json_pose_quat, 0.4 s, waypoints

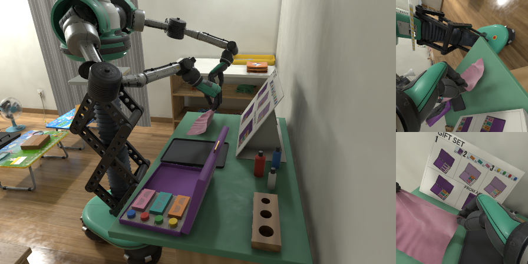R 495 -118 951, 8 28 -96, 99 -12 5, 0, tips 13 40 125, 20 49 125, 4 49 126, -13 47 122, -28 49 109. L 517 89 949, 17 -51 -85, 98 3 18, 0, tips 9 -42 124, 20 -47 125, 4 -53 127, -13 -47 122, -27 -49 110. Base. Camera 499 -1200 1358, -6 89 -45, 100 6 -2
{"right": {"position": [0.495, -0.118, 0.951], "rotation": [0.078, -0.736, -0.660, -0.125], "gripper": 0.000, "thumb": [0.013, 0.040, 0.125], "index": [0.020, 0.049, 0.125], "middle": [0.004, 0.049, 0.126], "ring": [-0.013, 0.047, 0.122], "little": [-0.028, 0.049, 0.109]}, "left": {"position": [0.517, 0.089, 0.949], "rotation": [0.249, 0.686, 0.673, -0.122], "gripper": 0.000, "thumb": [0.009, -0.042, 0.124], "index": [0.020, -0.047, 0.125], "middle": [0.004, -0.053, 0.127], "ring": [-0.013, -0.047, 0.122], "little": [-0.027, -0.049, 0.110]}, "base": [0.000, 0.000, 0.000]}

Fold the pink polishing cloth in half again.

{"right": {"position": [0.530, -0.124, 0.925], "rotation": [0.067, -0.740, -0.657, -0.124], "thumb": [0.017, 0.059, 0.118], "index": [0.020, 0.038, 0.121], "middle": [0.005, 0.043, 0.123]}, "left": {"position": [0.553, 0.082, 0.922], "rotation": [0.262, 0.676, 0.685, -0.063], "thumb": [0.017, -0.060, 0.118], "index": [0.020, -0.039, 0.121], "middle": [0.005, -0.044, 0.123], "ring": [-0.013, -0.046, 0.122]}}
